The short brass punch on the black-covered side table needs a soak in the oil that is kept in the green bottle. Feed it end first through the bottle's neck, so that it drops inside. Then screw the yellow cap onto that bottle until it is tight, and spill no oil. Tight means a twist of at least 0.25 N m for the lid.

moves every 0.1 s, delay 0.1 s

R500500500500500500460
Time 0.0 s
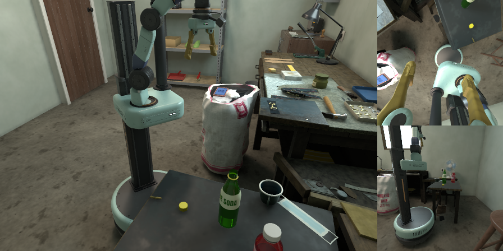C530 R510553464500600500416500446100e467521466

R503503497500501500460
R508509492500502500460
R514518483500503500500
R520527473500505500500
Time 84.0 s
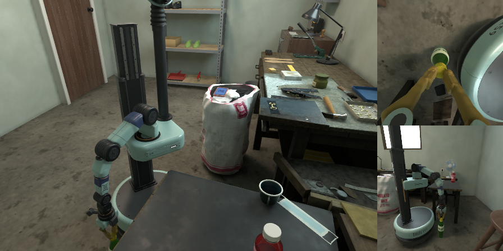C530 R414739410501600500546499589014e423632424

hold
R500501500
R500502500
R501504501
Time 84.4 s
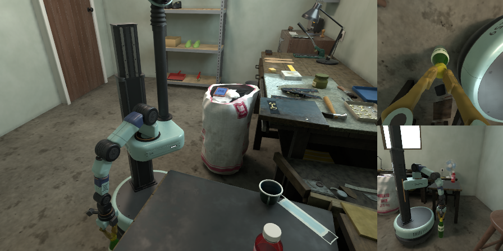C530 R414739410501600500546499589014e423632424

R501505501
R501505501
R501507502
R502508502501501500500
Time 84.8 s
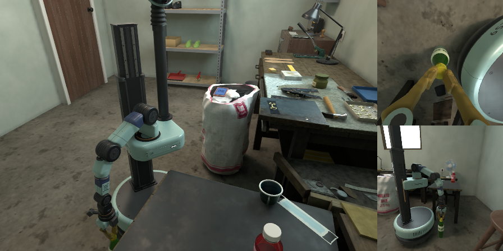C530 R414740410500600500546500589014e423633424

R502509502501502500500
R502509503501503500500
R502510503500504500500
R502510503500506499500
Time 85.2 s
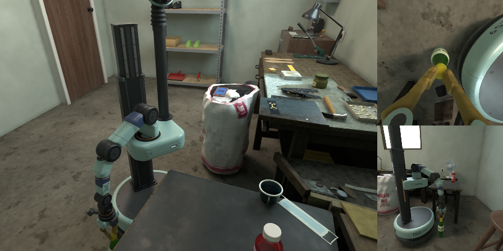C530 R414740410500600500548500588014e423633424

R502510503501508499500
R502511503501508499500
R502511503501508500500
R502511503501508500500
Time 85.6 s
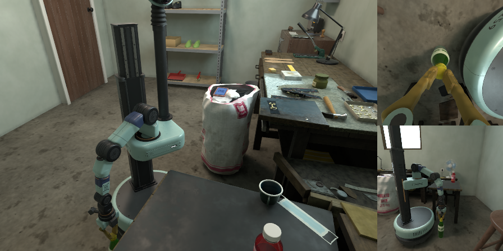C530 R414740411500600499556500583014e423633424

R502511503501508499500
R502511503501509499500
R502511503501509500500
R502511503501508500500
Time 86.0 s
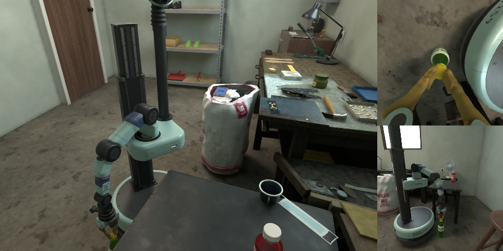C530 R414740411500600500564500577013e423633424

R502511502501508499500
R502511502501506499500
hold
hold
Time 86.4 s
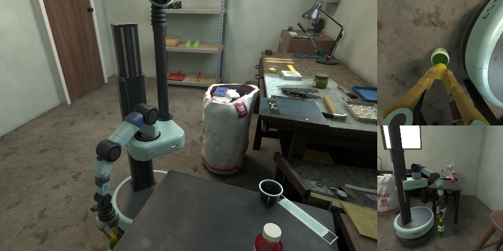C530 R414740410500600500570500572013e423633424

R502511503500504500500
R502511503500506500500
R502512503501507499500
R502512503501507499500
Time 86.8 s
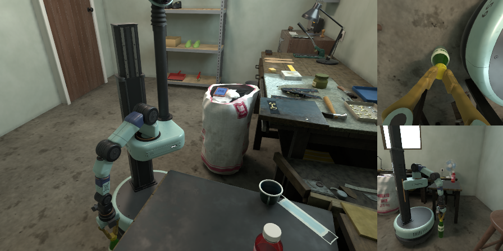C530 R414740411500600499573501568013e423633424

R502512503501508500500
R502512503501507500500
R500501500500500500500
R500501500500500500500
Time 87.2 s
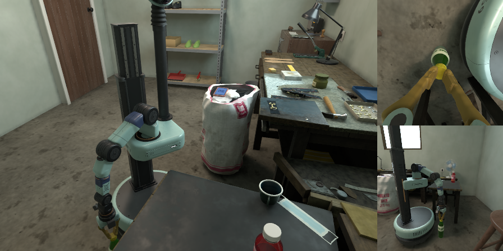C530 R414740411500600500578500563013e423633424

hold
R500502500
hold
R500502500500500500497
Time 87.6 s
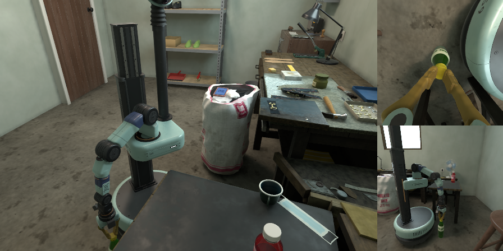C530 R414740410500600500578500563014e423633424

hold
hold
R500502500500501500496
R500502500500501500509
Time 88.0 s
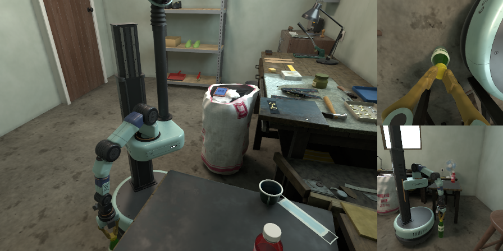C530 R414740410500600500578500563010e423633424

R500502500500500500500
hold
hold
hold
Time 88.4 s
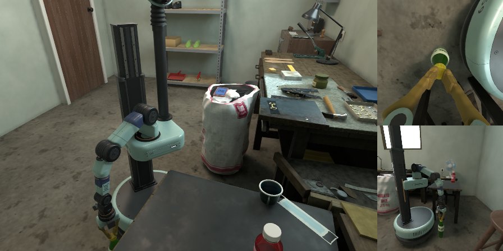C530 R414740410500600500578500563010e423633424

hold
hold
hold
hold
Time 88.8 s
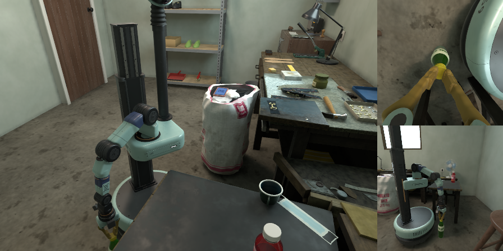C530 R414740410500600500578500563011e423633424

hold
hold
hold
hold
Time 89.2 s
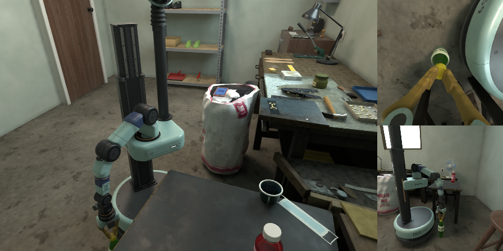C530 R414740410500600500578500563012e423633424

hold
hold
hold
hold
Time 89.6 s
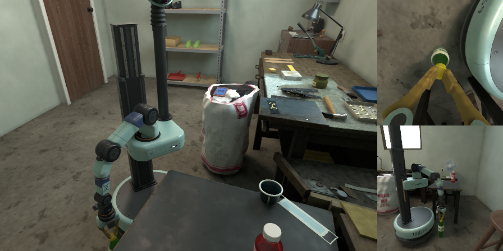C530 R414740410500600500578500563012e423633424

hold
hold
hold
hold
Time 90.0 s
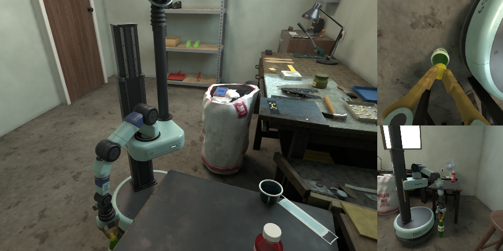C530 R414740410500600500578500563012e423633424

hold
hold
hold
hold
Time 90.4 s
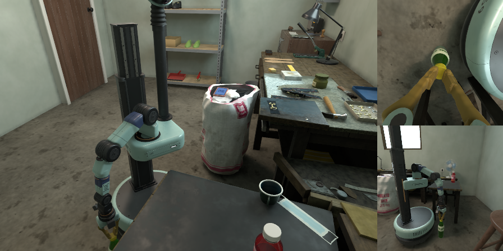C530 R414740410500600500578500563012e423633424

hold
hold
R500499500501500500503
R500498500501500500539
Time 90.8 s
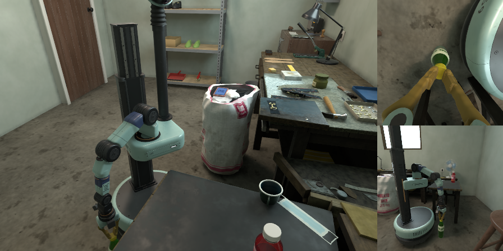C530 R414740410500600500578500563012e423633424

R500498500500498500500
R500499500499494501500
R500501500497484502500
R500503500496475504500
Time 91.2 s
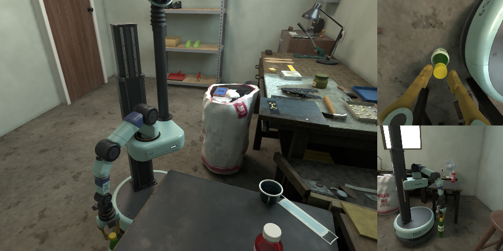C530 R414739410499600499573501568046e423632424

R500503500496472504500
R501503500496474505500
R500503500496474505500
R500502501497470507500
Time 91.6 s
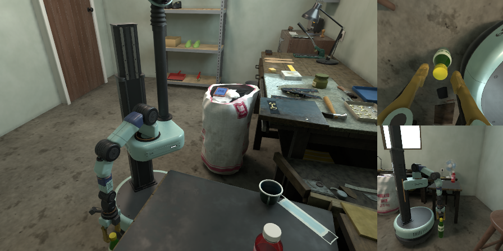C530 R414741410495599491540510591051e423632424

R501502501497466509500
R501501501497464510500
R501500501498464511500
R501498501499464512500
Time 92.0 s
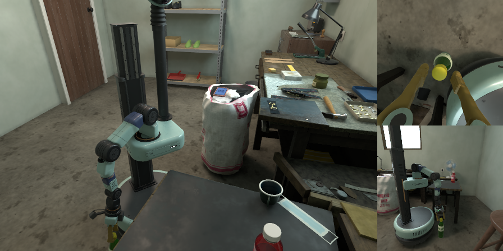C530 R414741411488598482489517598051e423633424

R501497501499464513500
R501496501500464514500
R501496501501465515500
R501498501501470513500
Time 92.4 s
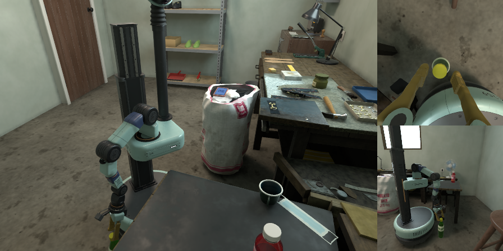C530 R415740411482595473443512581051e423633424

R500500500501477511500
R498505498501486507500
R498510497
R498510497
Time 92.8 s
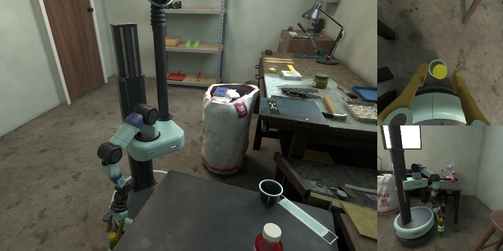C530 R414741411477592467417500556051e424636425

R498507498500500500470
R499504499
hold
hold
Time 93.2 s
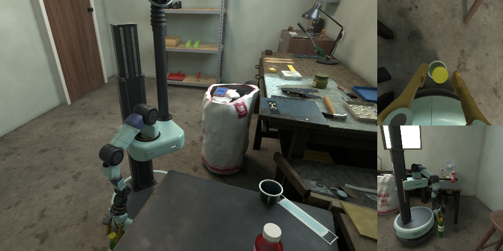C530 R414744410477592467417499556051e425639426

hold
hold
hold
hold
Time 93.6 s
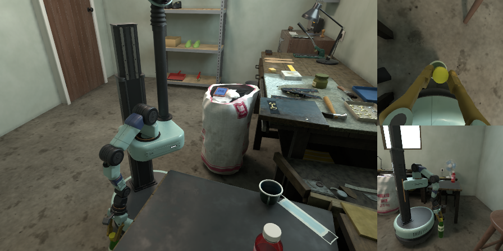C530 R414744410477592467417499556030e425639426

hold
hold
R500498500
R500493500e499493500
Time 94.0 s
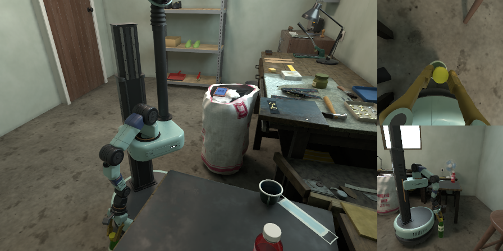C530 R414744410477592467417499556030e425639426

R500485499e500485500
R500478499e499478500
R500472500e498473498
R500474501e498474499
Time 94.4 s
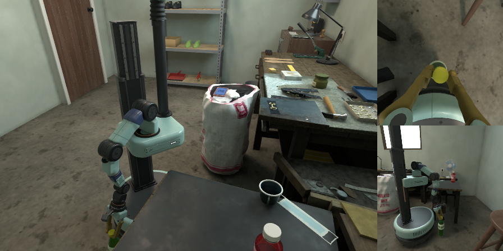C530 R414736410477592467417500556030e425633426

R500477501e499478500
R500478500e499479500
R500479500e500480500
R500480500e500480500
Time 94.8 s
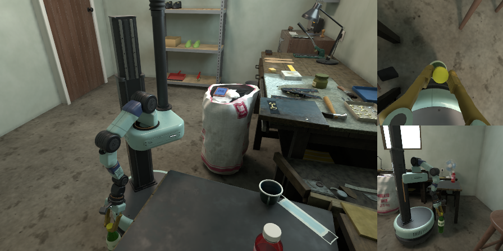C530 R414726410477592467417500556030e424623425

R500480500e500480500
R500481500e500481501
R500486500e501486502
hold
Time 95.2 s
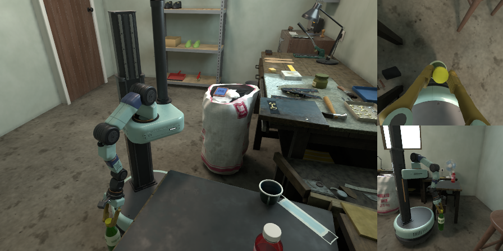C530 R414718410477592467417500556030e424614425

hold
hold
hold
hold
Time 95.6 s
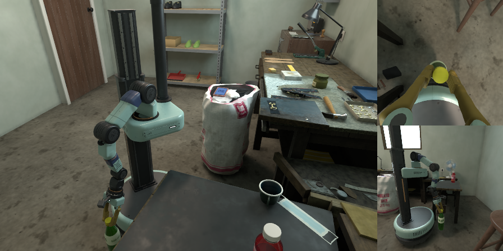C530 R414718410477592467417500556030e425613426

hold
hold
hold
hold
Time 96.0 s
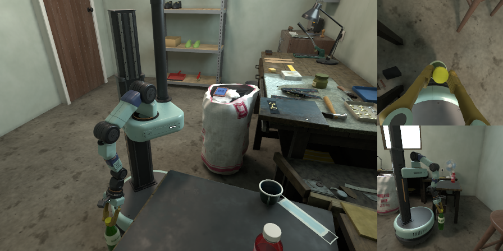C530 R414718410477592467417500556030e425613426

hold
hold
hold
hold
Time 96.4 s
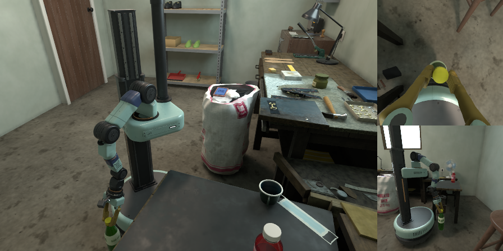C530 R414718410477592467417500556030e425613426

hold
hold
hold
hold
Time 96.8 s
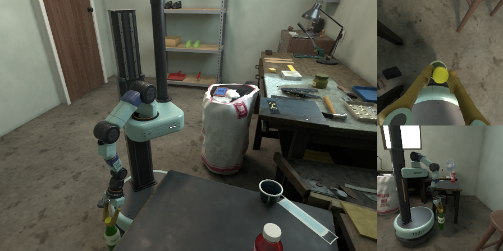C530 R414718410477592467417500556030e425613426

hold
hold
hold
hold
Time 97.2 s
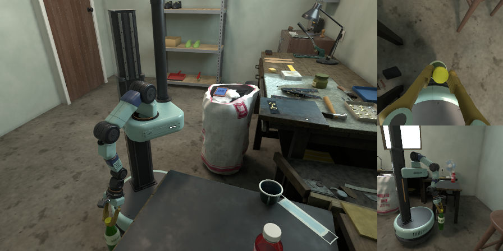C530 R414718410477592467417500556030e425613426

hold
hold
hold
hold
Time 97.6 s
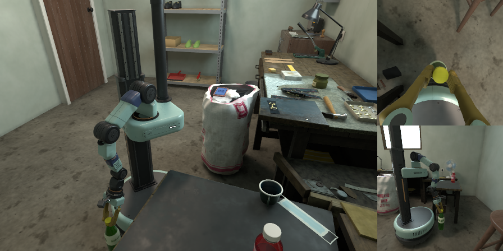C530 R414718410477592467417500556030e425613426

hold
hold
hold
hold
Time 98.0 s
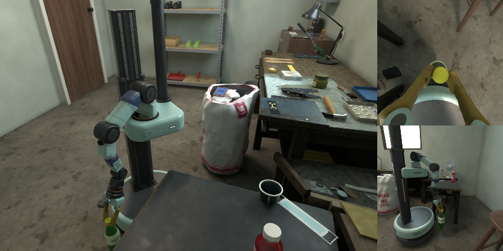C530 R414718410477592467417500556030e425613426

hold
hold
hold
hold
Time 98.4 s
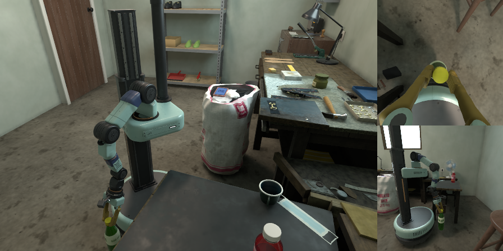C530 R414718410477592467417500556030e425613426

hold
hold
R499493498
R498485496
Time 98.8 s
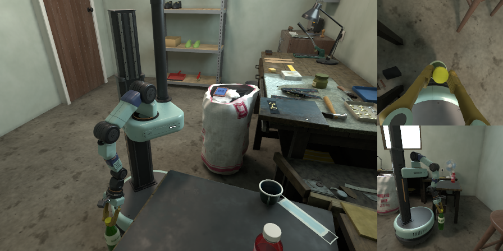C530 R414718410477592467417500556030e425613426

R496474494499500500500
R493465492
R492456490
R492449489
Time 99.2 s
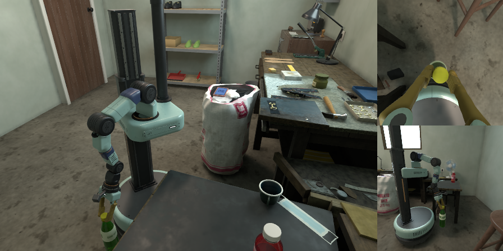C530 R412705407478591466417500556030e422603423

R492445489
R491445488
R491446489
R492446489
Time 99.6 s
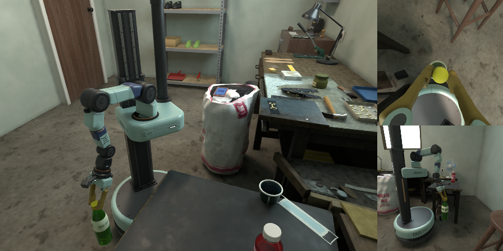C530 R408681402478591466417500556030e422579422

R493445490
R493445490
R493445491
R495446493499500500500
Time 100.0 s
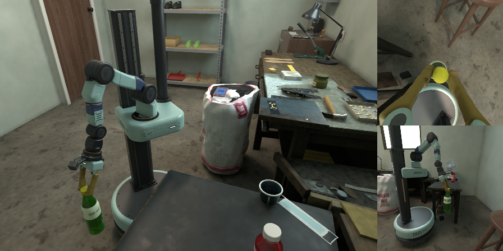C530 R405658398478592466417500556030e427558430

R497457495
R497470498500500501500
R498476498500500500500
R499476498
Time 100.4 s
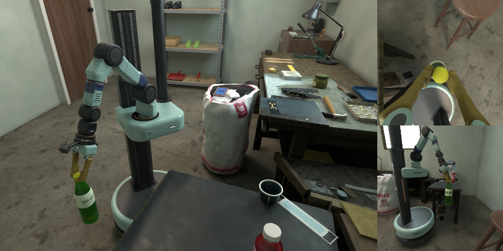C530 R404642396477591466417500556030e433546439

R500472499
R500461500
R502452498500499500500
R508454493500496500500
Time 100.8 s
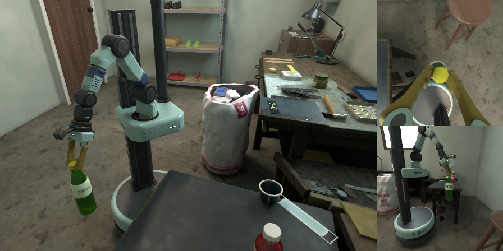C530 R404627396478591466417500556030e438540446

R516462487499493500500
R525475480499489500500
R533486474499486500500
R541494469500484500500
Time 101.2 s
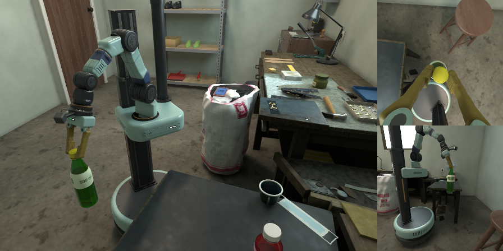C530 R413613390482591464411500545030e444537452

R546498468500482499500
R549500469499482499500
R550500471499482499500
R552500474499482499500
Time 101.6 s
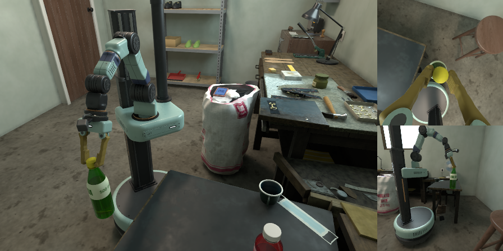C530 R433612377491592461402499521030e447538447

R553500477499483499500
R554500481499484499500
R555499484499484499500
R556500487499485499500
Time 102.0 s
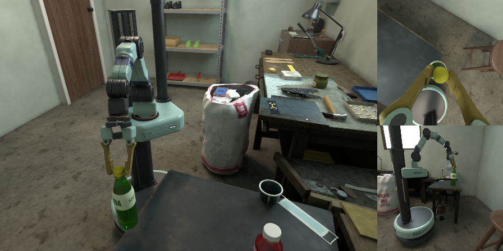C530 R456612369500591460400499497030e452541441

R556500489499486499500
R557500493500487499500
R557500496500488499500
R557500499499489499500
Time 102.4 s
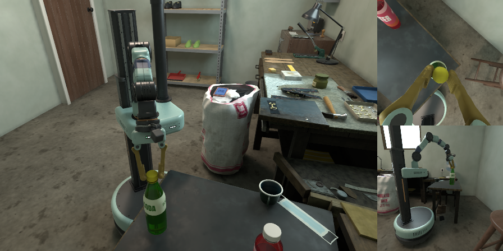C530 R480613366508592461402499478030e460544437

R557499502499489499500
R557499505500488499500
R555500507500489499500
R552500510500490499500
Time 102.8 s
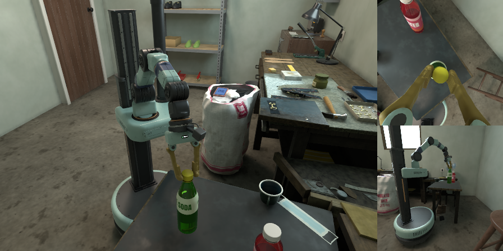C530 R501613368513591462407499464030e470549434

R548500511500490499500
R543500512500491499500
R539500512500492499500
R533501512500494499500
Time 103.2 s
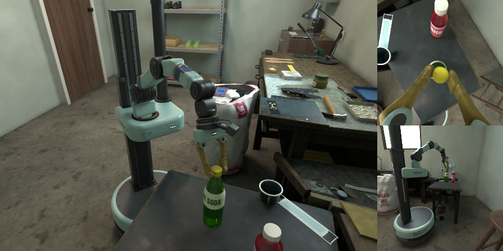C530 R523613374519592465413499451030e479554434

R527504511499495499500
R519506509499496499500
R512507506500497499500
R505508503
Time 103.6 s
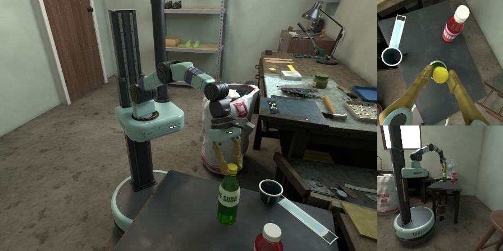C530 R534615378522591465417499445030e484559435

R502508501
R500506501
R499503501
R499501500
